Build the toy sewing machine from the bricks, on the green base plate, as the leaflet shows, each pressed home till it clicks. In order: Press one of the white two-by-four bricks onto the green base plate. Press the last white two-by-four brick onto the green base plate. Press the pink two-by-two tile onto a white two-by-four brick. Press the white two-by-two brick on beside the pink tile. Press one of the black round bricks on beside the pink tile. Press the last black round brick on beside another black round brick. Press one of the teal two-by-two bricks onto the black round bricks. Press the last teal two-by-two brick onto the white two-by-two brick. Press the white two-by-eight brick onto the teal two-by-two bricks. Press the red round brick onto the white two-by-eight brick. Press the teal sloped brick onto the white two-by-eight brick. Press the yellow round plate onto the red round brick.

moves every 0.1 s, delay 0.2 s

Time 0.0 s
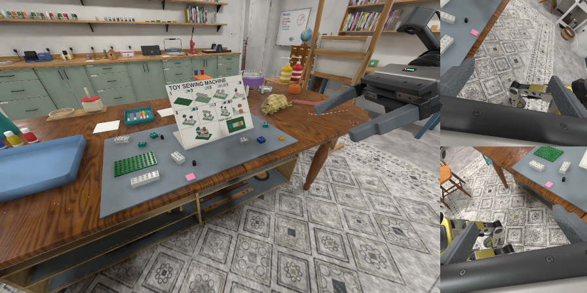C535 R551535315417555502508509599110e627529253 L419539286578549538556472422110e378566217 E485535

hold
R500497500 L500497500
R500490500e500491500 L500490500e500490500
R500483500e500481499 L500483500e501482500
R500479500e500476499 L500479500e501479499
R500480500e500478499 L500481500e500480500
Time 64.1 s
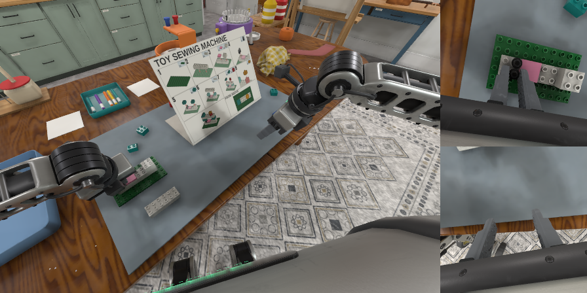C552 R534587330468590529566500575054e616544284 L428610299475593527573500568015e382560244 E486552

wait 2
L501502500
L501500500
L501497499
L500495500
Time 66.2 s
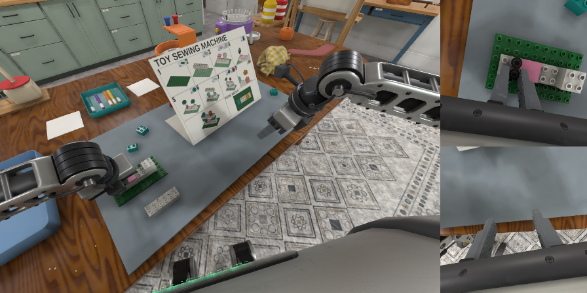C552 R534587330468590528566500575054e616544284 L429611300475593527573500568015e383560244 E486552

L500501500
hold
hold
L500501500500500500514
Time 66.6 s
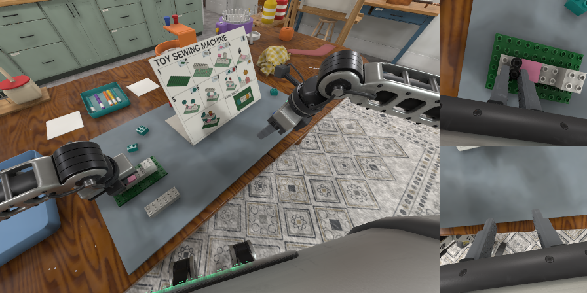C552 R534587330468590528566500575054e617544284 L429611299475593526573500568015e383560244 E486552

hold
hold
hold
L500492501500501499500
L500477503500502500500
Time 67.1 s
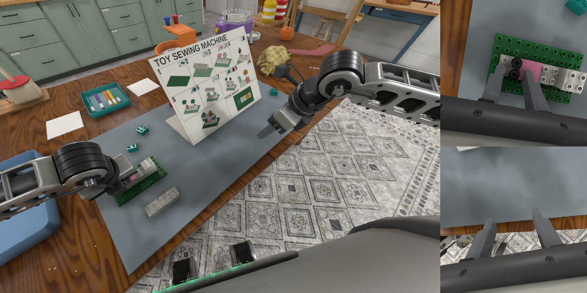C552 R534587330468590528566500575054e617543284 L429611299475593526573500568029e383560244 E486552

L499468510500506500500
L498469521500512500500e497482510
L497478529500516501525
L497490533501518501500
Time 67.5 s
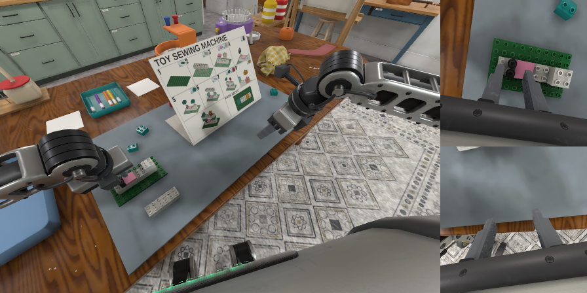C552 R534587330468590528566500575054e616544284 L429603301477593528576500564029e382557246 E486552

L497499533501519500500
L497502533501519500500
L498502533501519500500
L498502533501519500500
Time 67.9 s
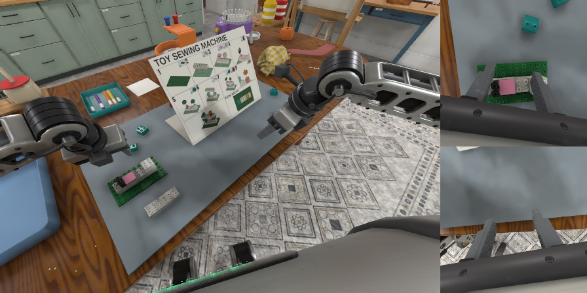C552 R534587330468590528566500575054e616544284 L427597315484593533591500542054e382552250 E486552

L497501532502519500500
L497502532502519500500
L498502532501519500500
L498502532501519500500
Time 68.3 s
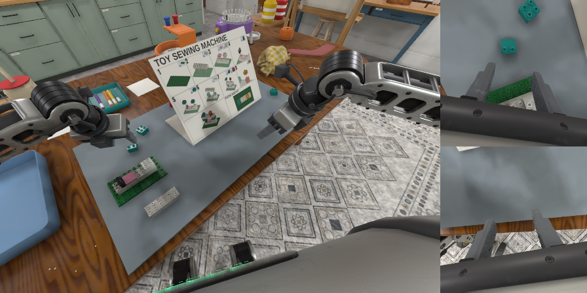C552 R534587330468590528566500575054e616543284 L426598330495593538599500514054e384552253 E486552

L498501532501519500500
L497501531501519500500
L497503531502519500500
L498506531502519500500
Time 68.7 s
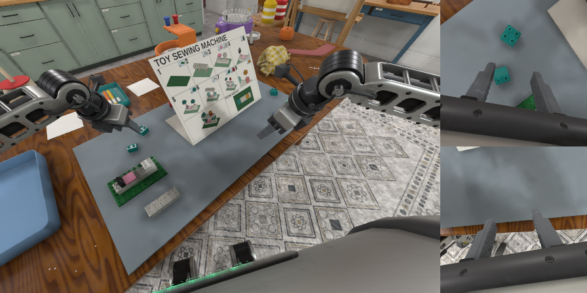C552 R534587330468590528566500575054e617543284 L425599344506592538599500485054e388551260 E486552

L498511527501517500500
L499516519501512500500
L499516510501507500500
L499509504
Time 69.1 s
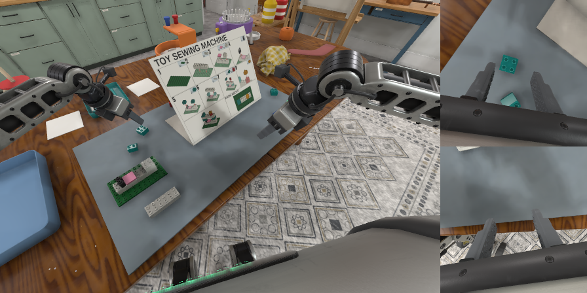C552 R534587330468590528566500575054e616543284 L424602357517592536591500458054e395552268 E486552

hold
hold
L500512499
L501524499
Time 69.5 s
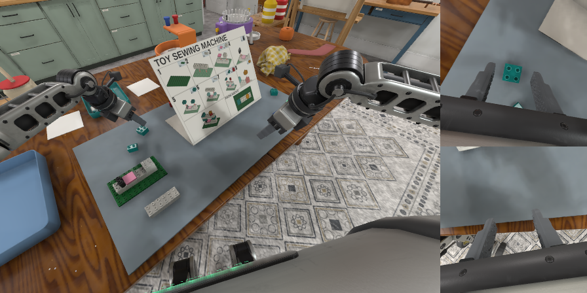C552 R534587330468590528566500575054e616543284 L424606360520591536588500452054e397553270 E486552

L501525499
L500520500
L500515499
L500510500500499500460
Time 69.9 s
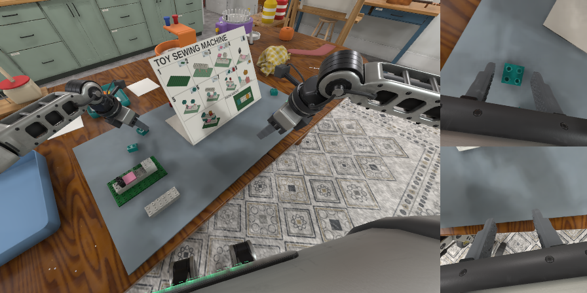C552 R534587330468590528566500575054e617543284 L424614360519591536588500453054e399556270 E486552

L500505500500499500460
L500502500500500500460
L500501500500500500469
hold
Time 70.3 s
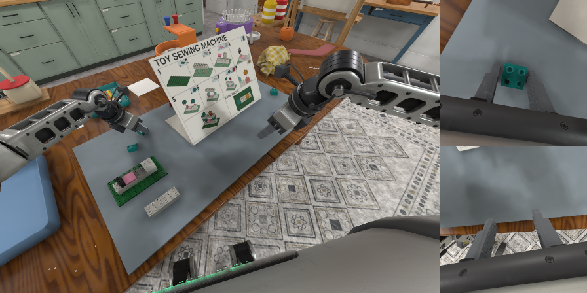C552 R534587330468590528566500575054e617543284 L424618360519591536588500453031e400558270 E486552

hold
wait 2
L500487498
L500473495500501500500
L500464487500502500500
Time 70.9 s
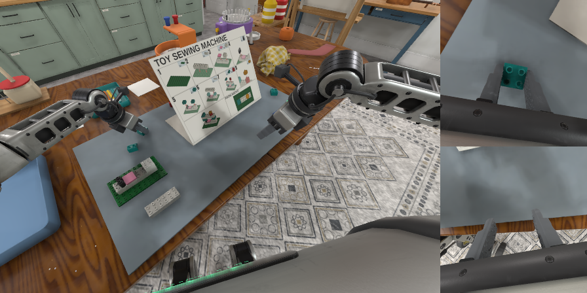C552 R534587330468590528566500575054e617543284 L424618360519591536588500453031e400558270 E486552

L501464476500504500500
L502476463500506500500
L503489454499508500500
L502496449499509500500
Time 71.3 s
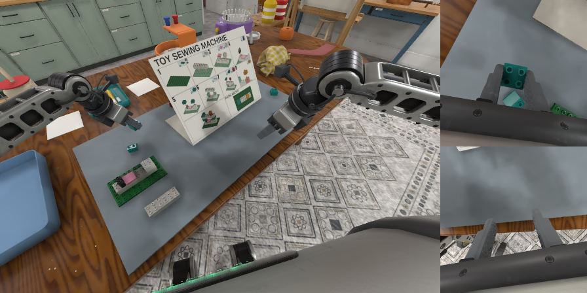C552 R534587330468590528566500575054e616544284 L425603352520591536586501449031e392553265 E486552

L502497449500509499500
L502495449500509499500
L502494449499509500500
L502493449499509500500
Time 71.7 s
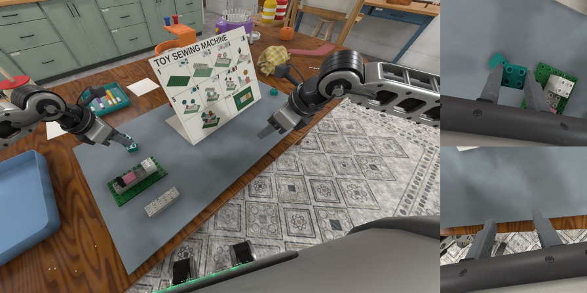C552 R534587330468590528566500575054e617543284 L425601330525591533579501439031e381551249 E486552

L502493450499509499500e487482462
L502501456499507499500
L502510465500506500500
L501516478
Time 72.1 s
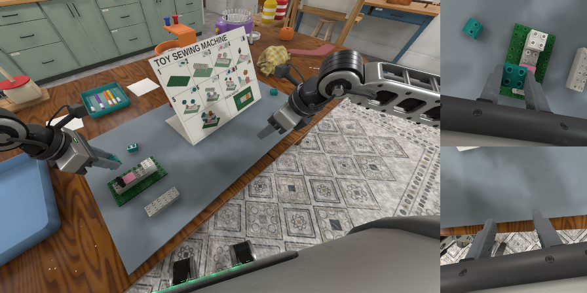C552 R534587330468590528566500575054e617544284 L426598308528591529571501429031e374545232 E486552

L500515491
L500509498
L500504500
hold
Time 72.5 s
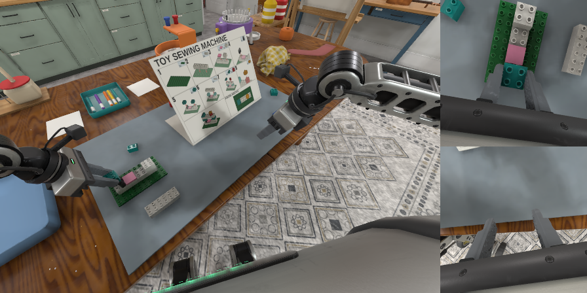C552 R534587330468590528566500575054e617544284 L427604300530591528568500427031e373543223 E486552

hold
hold
L500500501500501500500
L501501501
L501502501
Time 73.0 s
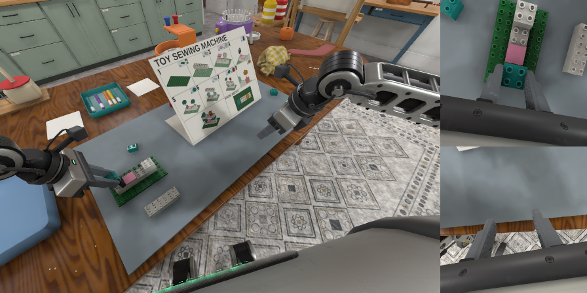C552 R534587330468590528566500575054e617544284 L427605300530591528568501426031e373544224 E486552

L500502500
L499503500
L499505500
L500508500499500500500
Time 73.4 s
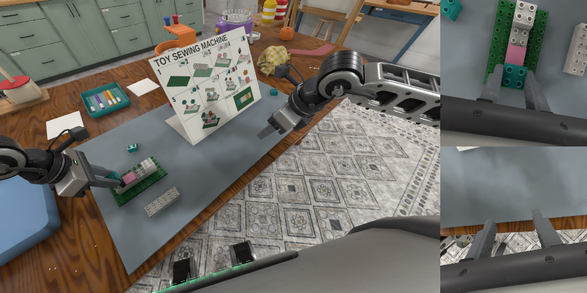C552 R534587330468590528566500575054e617544284 L427606300530591528567500426031e373544224 E486552

L500509500
L500508500
L500506499
L500504500
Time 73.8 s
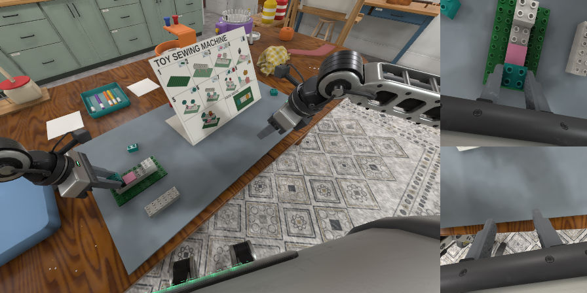C552 R534587330468590529566500575054e616544284 L426607300530591527567500426031e373545225 E486552

L500501500
L500500500500500500500
hold
hold
L500500500500500500514
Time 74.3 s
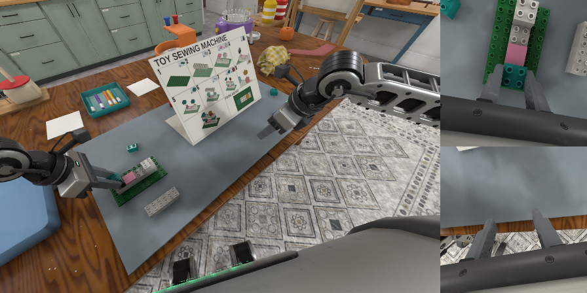C552 R534587330468590528566500575054e617544284 L427607300530591527567500426031e373545224 E486552

hold
hold
hold
R502500501499501499500 L500498500
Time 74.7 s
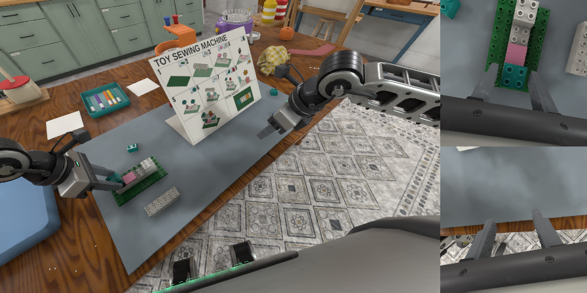C552 R534587330468590528566500575054e617544284 L427607300530591527567500426045e373545224 E486552

R512499506498504498500 L499487500
R523497512498507498500 L496475502
R534496517497511497500 L486468506500498500500
R541497520496514496500 L475467510500496500509
R544498522496515496500 L464477514501495499500
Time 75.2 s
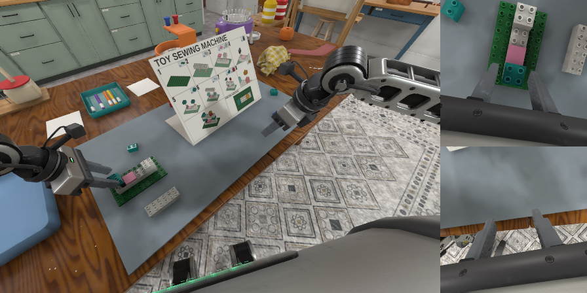C552 R539586333472592528571500571054e618542282 L426602300530591527567500426045e373543224 E486552

R544498523496515497500 L457490517501495499500
R544498522495515497500 L454497519501495499500
R544499522495515497500 L454498520501494500500
R544501522495515497500 L454498519501494500500
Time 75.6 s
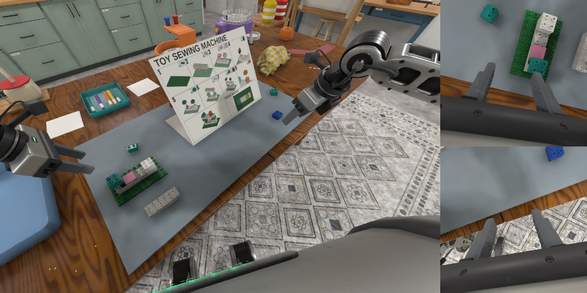C552 R558585342483595527584500554054e620538278 L411592306529591530572500431054e372539221 E486552

R543501522495515497500 L454498518501494499500
R542502522496515498500 L453498519501494500500
R540502520496514498500 L453498519501494500500
R533502516497512499500e496499508 L455499518501494500500
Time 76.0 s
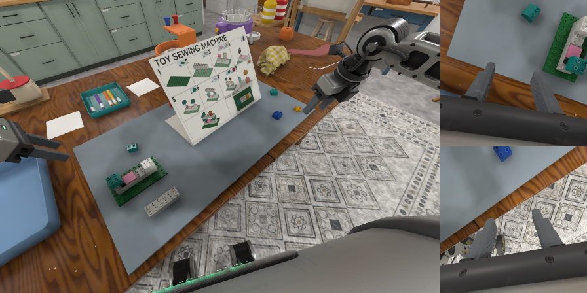C552 R578585352492597522595500533054e620538279 L390591315528590534578500437054e372540224 E486552

R524502512498509499500 L457499518501494500500
R513501507499505499500 L464499515501495500500
R504501502 L473499511500496500500
L485499505500498501500
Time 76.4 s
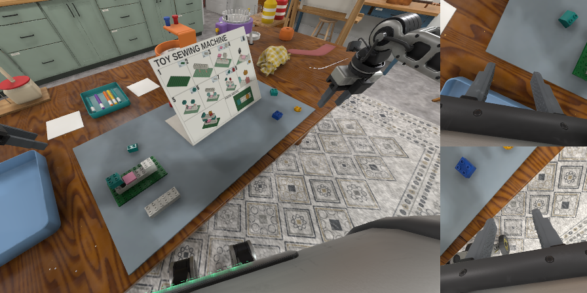C552 R592586359497598518599500515054e619538282 L370590323525589537583500445054e374542232 E486552

L495499502
hold
hold
B500500501
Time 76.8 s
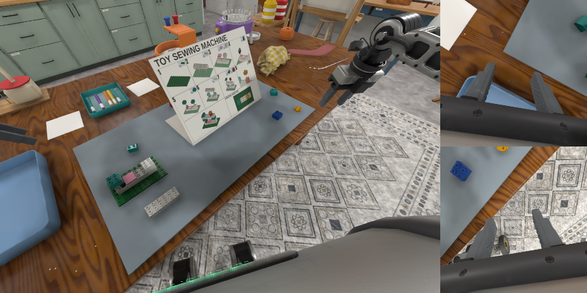C552 R593586360498598518599500513054e618539282 L363589326524589539585500447054e375543237 E486552

B500500508
B500500521
R499500501 B500500536
R498500501 L499501499 B500500549
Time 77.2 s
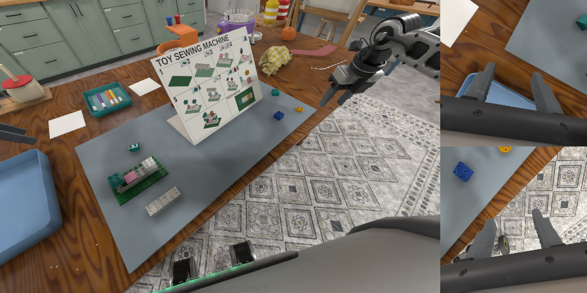C552 R593586359498598518599500513054e619539281 L363589326524589539585500447054e375543238 E486552

B500500560
L499500499 B500500567
B500500570
L500500499 B500500570
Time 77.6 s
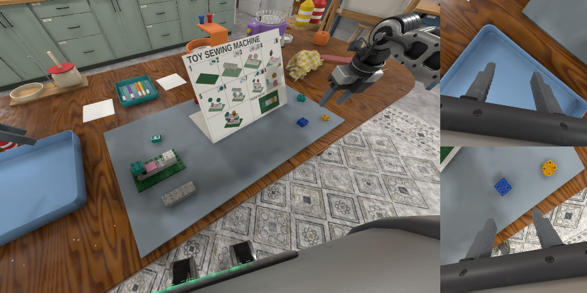C552 R593586360498598518599500514054e620539279 L363590326524589539585500447054e375543240 E486552

R500500500 B500500566
L500500500500499500500 B500500560
B500500551
B500500539
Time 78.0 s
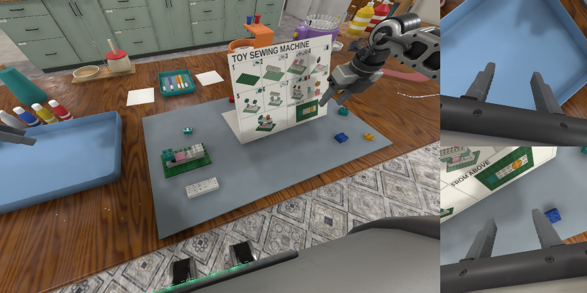C552 R593586360498598518599500514054e620539280 L363590325524589539585500448054e375543239 E486552

L501500501 B500500524
R501500500 B500500509
R502500499 L502499502500501500500
L501499501
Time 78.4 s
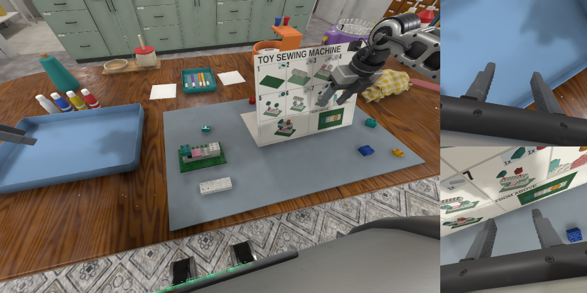C552 R593586360498598518599500513054e618539282 L363590326524589539586500448054e375543237 E486552

hold
hold
R514501501500505500500 L500500500
R529502502501510500500
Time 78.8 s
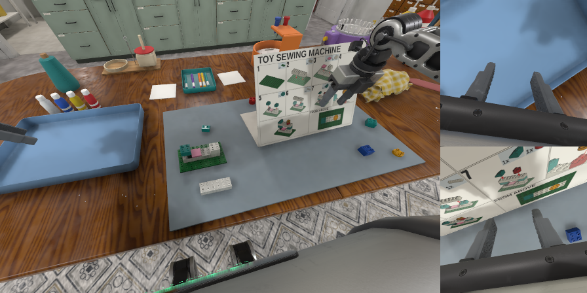C552 R593586360498598518599500513054e618539282 L363590326524589539585500447054e375543237 E486552

R541503503502514500500
R549504504502516500500
R552505505503517500500
R552506505504517499500
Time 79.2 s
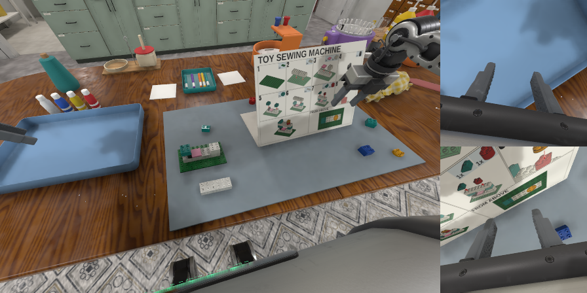C552 R607587361501598519600500497054e620537280 L363589326524589539585500447054e375543237 E486552

R551507506506516498500
R551509508507515498500
R550512510509514497500
R547516512511513495500
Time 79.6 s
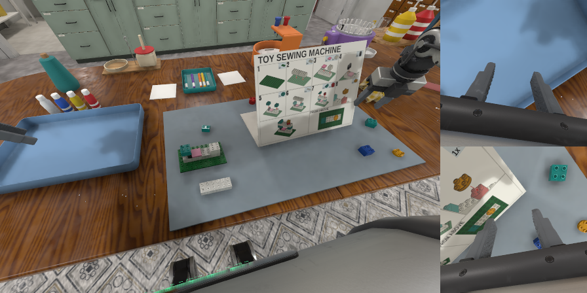C552 R630591363507596525596500472054e621537277 L363589326524589539585500447054e375543237 E486552

R544520512512511494500
R540523512512510494500
R528524510509507495500
R516522506506504497500
